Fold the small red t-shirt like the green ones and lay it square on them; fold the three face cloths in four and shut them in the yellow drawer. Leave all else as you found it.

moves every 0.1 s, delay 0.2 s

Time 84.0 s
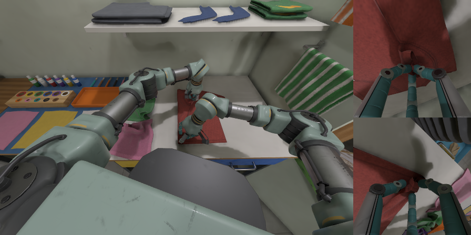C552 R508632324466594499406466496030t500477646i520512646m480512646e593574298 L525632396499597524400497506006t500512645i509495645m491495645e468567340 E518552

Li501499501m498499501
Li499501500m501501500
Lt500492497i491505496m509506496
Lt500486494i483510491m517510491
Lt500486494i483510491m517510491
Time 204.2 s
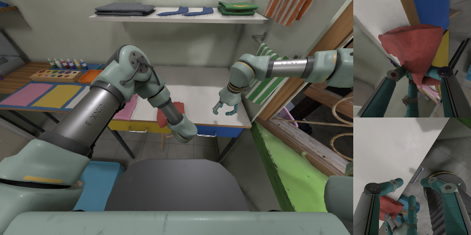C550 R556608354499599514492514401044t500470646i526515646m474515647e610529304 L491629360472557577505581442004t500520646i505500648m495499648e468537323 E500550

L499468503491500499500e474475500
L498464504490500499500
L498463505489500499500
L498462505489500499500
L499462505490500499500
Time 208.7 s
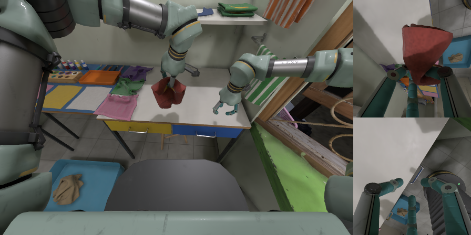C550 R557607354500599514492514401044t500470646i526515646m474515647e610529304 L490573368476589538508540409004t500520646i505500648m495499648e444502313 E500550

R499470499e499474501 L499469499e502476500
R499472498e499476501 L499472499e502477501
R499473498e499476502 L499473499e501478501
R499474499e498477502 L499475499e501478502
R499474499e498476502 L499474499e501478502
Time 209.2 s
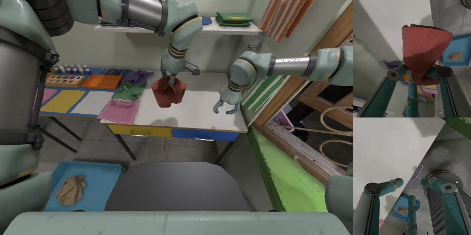C550 R556606354499599514492514401044t500470646i526515646m474515647e610528304 L490572368476589538508541409004t500520646i505500648m495499648e445501312 E500550

R499474499e498477502 L499474498e501478502
R499473499e498476502 L499473498e501477501
R499474499e498477502 L498474498e502478502
R499474498e498476502 L498474499e502478502
R499475498e498477502 L499476499e502479502
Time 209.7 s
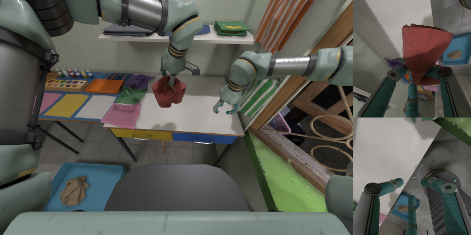C550 R556606354499599514492514401044t500470646i526515646m474515647e610528304 L490572368476589538508540409004t500520646i505500648m495499648e444501312 E500550

R499474499e498477502 L499475499e502479502
R499474499e498478502 L499475498e502478502
R499474499e498477502 L499474498e501478502
R499475498e498477502 L499474498e501478502
R499475498e498477502 L499475499e501479502
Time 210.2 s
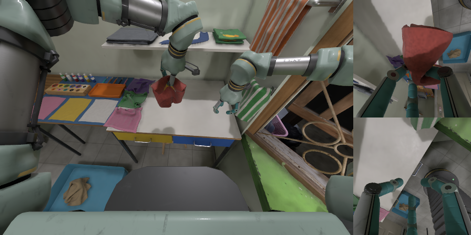C550 R556605354500599514492514401044t500470646i526515646m474515647e610528304 L490572368476589538508540409004t500520646i505500648m495499648e444501312 E500550

R499475499e498478502 L498475499e502479502
R499475499e498478502 L498476499e502479502
R499475499e498478502 L499475498e502479502
R499477498e498479502 L499477498e502480503
R499481499e498481503 L499481498e502482504
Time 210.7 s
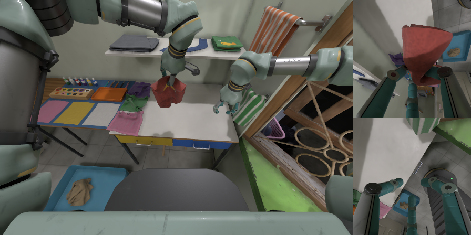C550 R557606354499599514492514401044t500470646i526515646m474515647e610528304 L490572368476589538508540409004t500520646i505500648m495499648e444501312 E500550

R499487499e498486503 L499487498e501488504
R499493499 L499493499
hold
L498498499
hold
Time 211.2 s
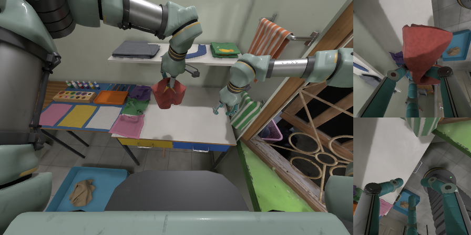C550 R557608354499599514492514401044t500470646i526515646m474515647e610529304 L490574368476589538508541409004t500520646i505500648m495499648e444502313 E500550

hold
hold
hold
hold
hold
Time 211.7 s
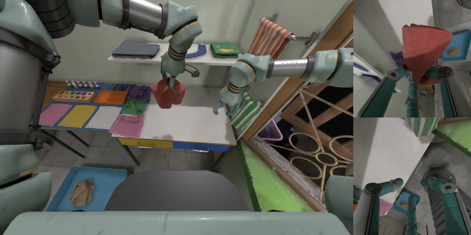C550 R557607354500599514492514401044t500470646i526515646m474515647e610529304 L490573368476589538508540409004t500520646i505500648m495499648e444502312 E500550

hold
hold
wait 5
R500500496 L498498498499497499500
R501501493 L498498498498493499500
R503504490500501500500 L497498498497488498500
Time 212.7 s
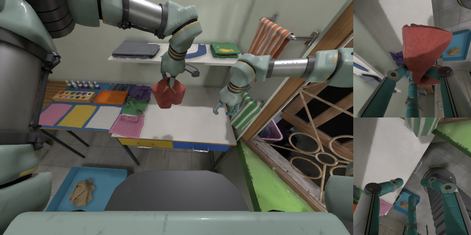C550 R557607354499599514492514401044t500470646i526515646m474515647e610529304 L490573368476589538508540409004t500520646i505500648m495499648e444502312 E500550

R504505488499501500500 L496497498496484498500
R505507487 L495497497496482497500
R504506487499501500500 L495497497495482498500
R504506487 L494498498495482497500
R504506487500502500500 L495498498495482497500
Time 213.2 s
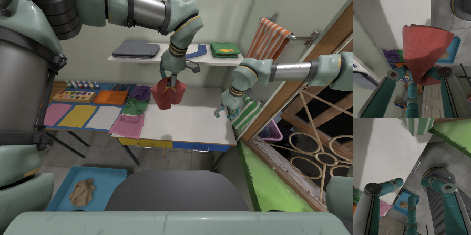C550 R558610350500599513491513401044t500470646i526515646m474515647e613530302 L489573367472592528526536410004t500520646i505500648m496500648e447503313 E500550

R505507486 L494498498495482497500
R504507486499502500500 L495497497495482498500
R505507487 L495497497496482498500
R505507487499501500500 L495497497496482497500
R505507486 L494498498495482497500
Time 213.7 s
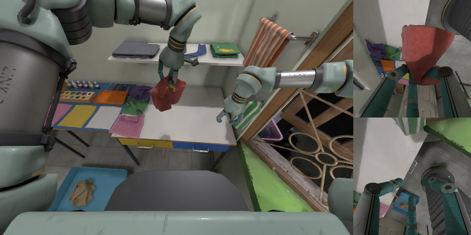C550 R561614345500599513489513401044t500470646i526515646m474515647e616533299 L487573367470595512552527419004t500520646i506501648m496500648e450505314 E500550

R504506486500501500500 L494497498495482497500
R504506487499501500500 L494498498496482497500
R504506488499502500500 L493497497497482497500
R504506488 L492497497498481497500
R504505488 L491497497499481497500
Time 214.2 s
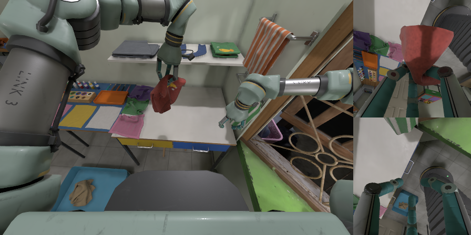C550 R563617339500599512488511401044t500470646i526515646m474515647e620535297 L485572366473596497574519436004t500520646i506501648m496500648e452508316 E500550

R504505488500501500500 L491497497499481496500
R503506488 L491497497499482496500
R504506488499501500500 L491497497499482496500
R504506488499501500500 L491497497499482497500
R504505489 L491497497500481497500
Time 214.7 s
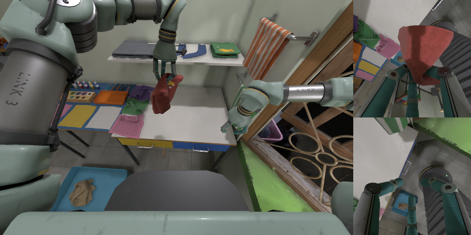C550 R566621334500599511486511402044t500470646i526515646m474515647e622537294 L482571365480597488591513460004t500520646i506501648m497500648e449510317 E500550

R504506489500501500500 L491497497500481496500
R504506488 L491497497500481496500
R503506488499501500500 L491497497499482496500
R503505488 L491497497499482496500
R504505488499501500500 L491497497499482496500
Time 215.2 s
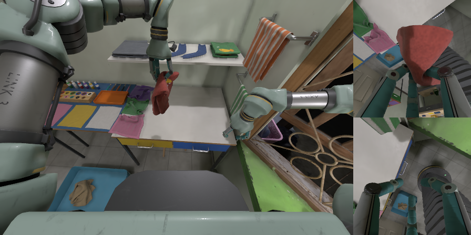C550 R568624329500599510484510402044t500470646i526515646m474515647e625540291 L479571365490598483599508488004t500520646i506501648m497500648e443510317 E500550

R504506488 L491498497500481496500
R504506489500502500500e502503497 L491497496500481497500
R504506489e502502497 L490497496500481496500
R504505488 L490496496500482496500
R504505488499501500500 L488496496502482496500
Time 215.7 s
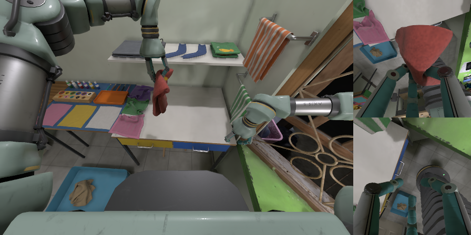C550 R570628325500600509483509402044t500470646i526515646m474515647e628542288 L476570364501598481598502517004t500520646i507501648m497500648e434511317 E500550

R504505488 L488495497503482496500
R504506489499501500500 L487493497504482496500
R503506488 L487493497504482495500
R503506489500501500500 L487493496504482495500
R504505489500501499500 L486494496504482496500
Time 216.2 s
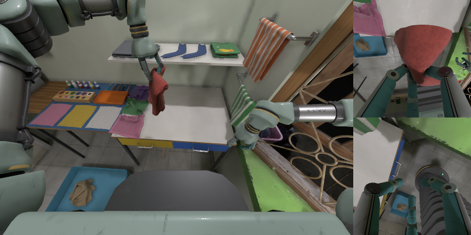C550 R573631320500600508481508402044t500470646i526515646m474515647e630543285 L472568364512598486589495545004t500520646i507501648m497500648e422511314 E500550

R504505489499501499500e505511494 L486494496504482496500
R504505488499501500500 L487494497504482496500
R504506488 L487494497504482496500
R504506489500501500500 L487494497504482496500
R504506489 L487494497504482496500
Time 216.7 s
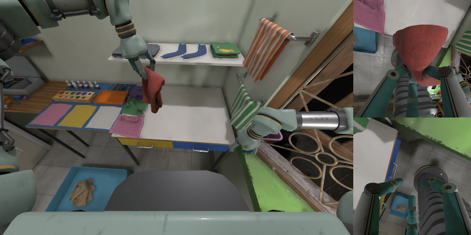C550 R575634315500600507480507402044t500470646i526515646m474515647e633547282 L467566363521598497573486567004t500520646i507501648m497500648e409512310 E500550

R504506489499501500500 L487494497504482495500
R504506488499501500500 L487494497504482495500
R504506488 L487494496503482496500
R504505488500501500500 L487493496503482496500
R505506489500502500500 L486491497504482497500
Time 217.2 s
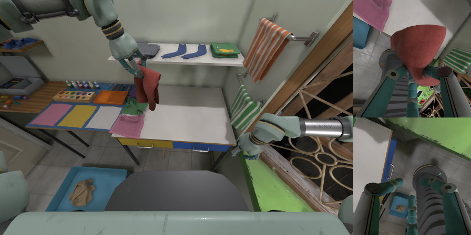C550 R577637311500600506478506403044t500470646i526515646m474515647e635550278 L461564363527596510550477584004t500520646i507501648m497500648e398513304 E500550

R505507487 L483489497506482497500
R505508486499501500500 L480486497507482499500
R505507486499501500500e504509490 L477484497507483500500
R506507486e504510489 L476483498507483500500
R507508486500502500500 L476482498507483500500
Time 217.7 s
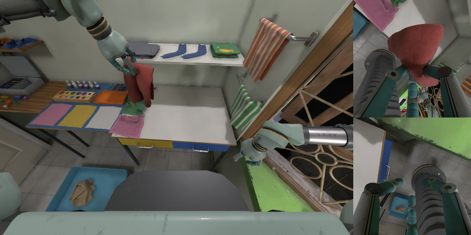C550 R579641306500600506476506403044t500470646i526515646m474515647e637552274 L455561362527593523526470592004t500520646i507501648m497500648e390512297 E500550

R506509485 L476483498507482500500
R506508485499502500500 L476482498507482500500
R506508485 L476482498507482500500
R506508486 L476483498507483501500
R506508485500501500500 L476483498507483501500
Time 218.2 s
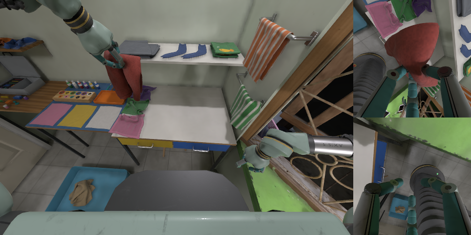C550 R583645299500600504474504404044t500470646i526515646m474515647e639555269 L443552363517590541497459591004t500520646i507501648m497500648e384509289 E500550

R506508485499501500500 L476483498508483501500
R507509485499502500500 L476481497508482500500
R507510483 L473479495507483501500
R508511481499502500500 L470476494507485502500e495489484
R509513478499502500500e504505484 L466474492506486503500
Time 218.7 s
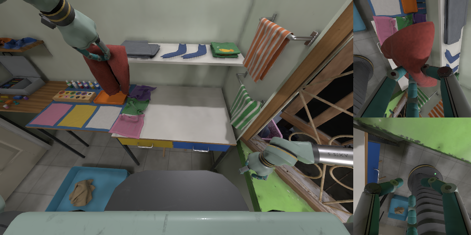C550 R586649293500600503472503404044t500470646i526515646m474515647e641557263 L432545363503584554474449582004t500520646i507501648m498500648e380507282 E500550

R510513478499502500500e504506482 L465473491506487504500
R510514477499502500500e504507481 L463473490506487504500
R510514478499502500500 L464473491506487504500
R509513479499502500500 L467474492506488503500
R508511482499502500500 L472478493505489503500
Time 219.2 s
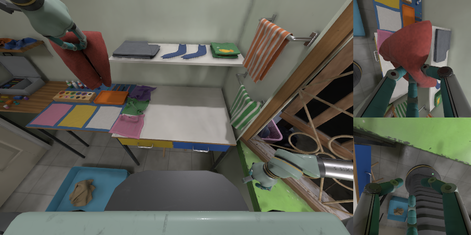C550 R590655285500600501470501405044t500470646i526515646m474515647e643560256 L418535360489579561460440570004t500520646i507502648m498500648e377503273 E500550

R505507486 L479483495504492502500
R503505491500501500500 L485488496502494502500
R502502495 L492493497
L497496498501499501500
hold
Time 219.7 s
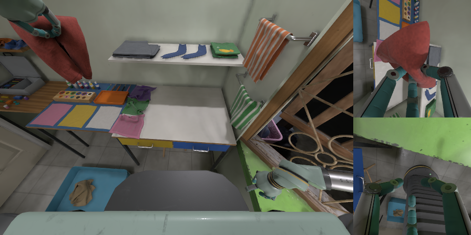C550 R594661277500600500467500406044t500470646i526515646m474515647e644560251 L405525358475573564452433557004t500520646i507502648m498500648e376501268 E500550

hold
hold
L499499498
hold
hold
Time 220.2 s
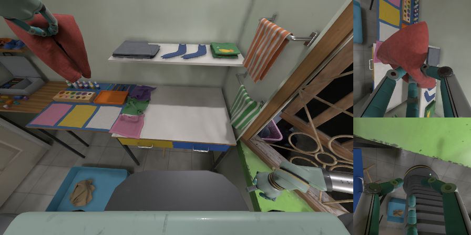C550 R594661277500600500467500406044t500470646i526515646m474515647e644560250 L404524358473572564452433556004t500520646i507502648m498500648e376500268 E500550

hold
hold
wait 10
B502500497
B507500488
B515499476
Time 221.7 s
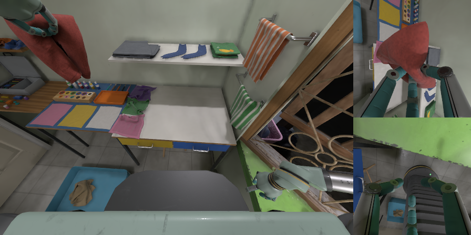C550 R594661277500600500467500406044t500470646i526515646m474515647e644560250 L404524358473572564452433556004t500520646i507502648m498500648e376500268 E500550

B523498464
B530498453
B537497443
B542496435
B546496428
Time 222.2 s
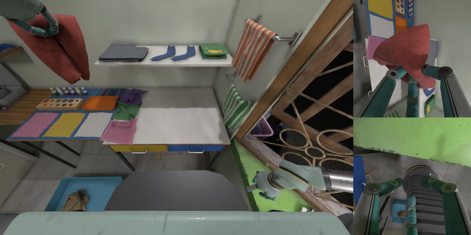C550 R594661278500600500467500406044t500470646i526515646m474515647e644560253 L404524358474572564452433556004t500520646i507502648m498500648e376500270 E500550

B548496423
R501499497 B550495420
B551494419
B551494420
B549495423
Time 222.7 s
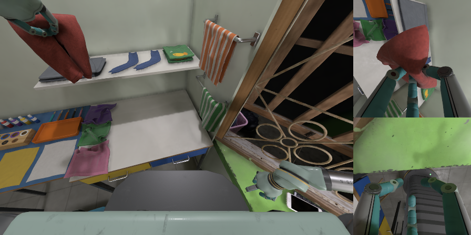C550 R594661277500600500467500406044t500470646i526515646m474515647e644560250 L404524358474572564452433557004t500520646i507501648m497500648e377500268 E500550

B545496428
B541496434
B536497442
B531497452
B524498463
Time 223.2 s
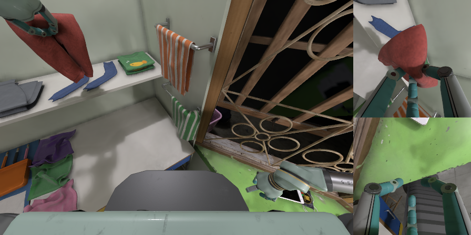C550 R594661276500600500467500406044t500470646i526515646m474515647e644560249 L404525357473573564452433557004t500520646i506501648m497500648e376500266 E500550

B516499475
B508500487
hold
L498498495
hold
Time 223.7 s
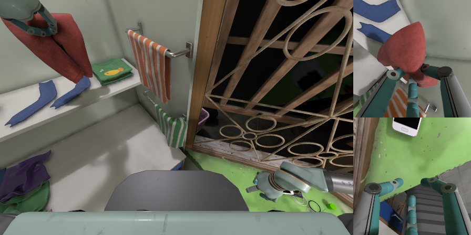C550 R594661275500600500467500406044t500470646i526515646m474515647e643560248 L404524357473572564452433557004t500520646i506501648m497500648e375500265 E500550

hold
hold
hold
hold
hold
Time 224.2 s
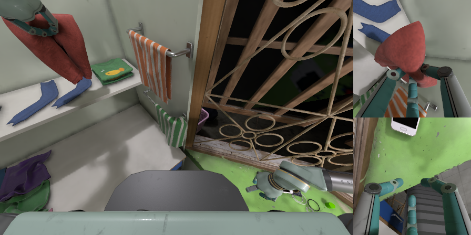C550 R594661277500600500467500406044t500470646i526515646m474515647e644560251 L404524358473572564452433556004t500520646i506501648m497500648e376500268 E500550

hold
L499498497
E504500
R500499500 E523498
E551496
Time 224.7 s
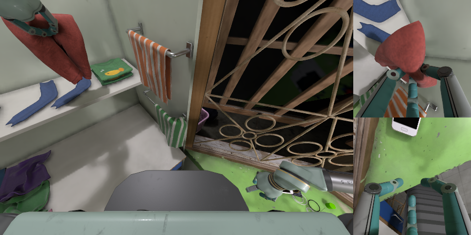C550 R594661276500600500467500406044t500470646i526515646m474515647e644560250 L404524357473572564452433556004t500520646i506501648m497500648e376500268 E500550

E575493
E582493
E564494
hold
R499499499
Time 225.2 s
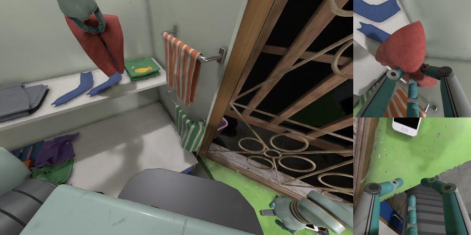C549 R602662251500600500444500417044t500470646i526515646m474515647e644561214 L438525377490572568468433567004t500520646i506501648m497500648e389501297 E514549

hold
hold
hold
hold
hold
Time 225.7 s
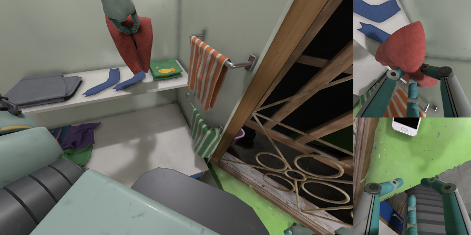C548 R604662238500600500434500425044t500470646i526515646m474515647e640561195 L458525384499572569477433570004t500520646i506501648m497500648e398501311 E522548

hold
hold
hold
L502499505
L505500512501500500500
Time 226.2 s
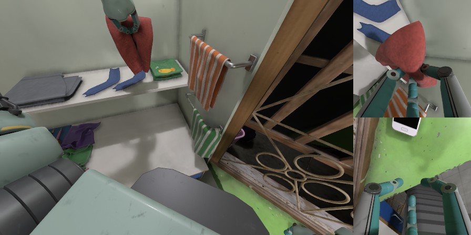C548 R604662238500600500434500425044t500470646i526515646m474515647e640561195 L458525384499572569477433570004t500520646i506501648m497500648e398501311 E522548

L508500521502500501500
L510500527503500501500
L512499531504500501500
L512500532504500501500
L512500531504500501500
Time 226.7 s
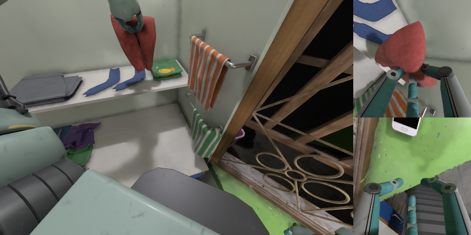C548 R604662238500600500434500425044t500470646i526515646m474515647e640561195 L460525391499571570477431569004t500520646i506501648m497500648e403501315 E522548

L511500531503500501500
L511500530503500501500
L511500531504500501500
L511500531504500501500
L512500531504500501500
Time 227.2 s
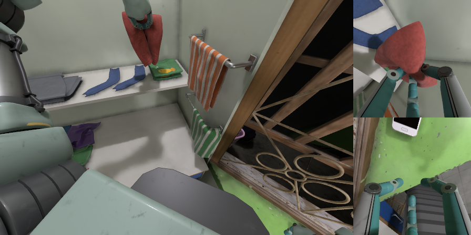C548 R604662238500600500434500425044t500470646i526515646m474515647e640561195 L466526406497568573478428566004t500520646i506501648m497500648e412501322 E522548

L511500531504500501500
L509501531504500501500
L507502531504500501500
L506503531505500501500
L504504532506500501500
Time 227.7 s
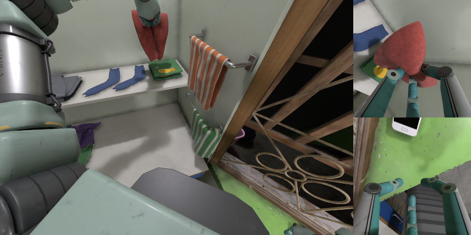C548 R604662238500600500434500425044t500470646i526515646m474515647e640561195 L471526419496564577480424562004t500520646i506501648m497500648e423504328 E522548

L502505532506500501500
L501506532506500502500
L501506532506500502500
L501507532506500502500
L500506532506500502500
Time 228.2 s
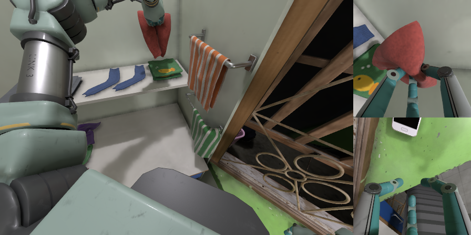C548 R604662237500600500434500425044t500470646i526515646m474515647e640561194 L474529436495558581481419556004t500520646i506501648m497500648e433509334 E522548

L500506528506500501500
L500504524505500501500
L499503517504500501500
L499501511
L498500505502500500500
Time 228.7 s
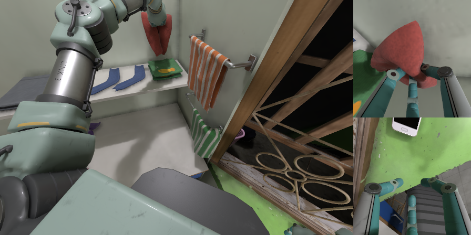C548 R604662237500600500434500425044t500470646i526515646m474515647e640561194 L474532451493551586483415550004t500520646i506501648m497500648e444517339 E522548

hold
L498499498501500500500
hold
hold
hold
